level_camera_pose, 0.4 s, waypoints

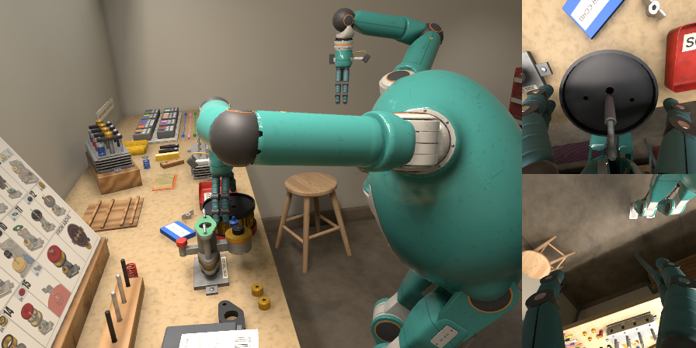R 257 293 1403, 0 100 0, -26 0 -96, 126, tips 0 -75 146, 12 74 147, -12 74 147. L -113 451 946, 2 100 2, 10 -3 99, 126, tips 0 85 140, 12 -83 142, -12 -83 141. Base. Camera 1374, -2 37 93, 100 6 0
R564573601500600500474500404126t500500500i500500500m500500500 L472613486502600502510497599126t500500500i500500500m500500500 B500500500

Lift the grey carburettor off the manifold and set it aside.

L472605486t500501500i500500499
